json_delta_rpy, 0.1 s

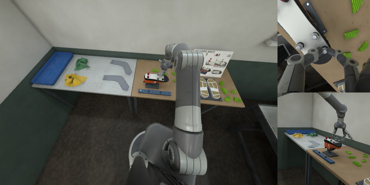R 705 260 177, -1 0 -100, 97 -25 -1, 11, tips 0 -15 176, 30 126 155, 0 20 178, -30 126 155. Camera -1 187 934, 45 23 -87, 45 -89 0

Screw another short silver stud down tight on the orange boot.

{"arm": {"rotation": {"roll": 0.2, "pitch": -0.1, "yaw": -11.7}, "grip": 0.00}}
